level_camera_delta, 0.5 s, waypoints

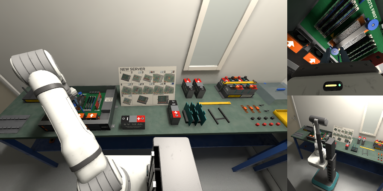R -499 659 546, 0 100 -1, 54 0 84, 32. Base. Head -90 46. Camera 737, 0 72 70, 100 0 0

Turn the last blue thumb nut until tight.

R500500499500452500468
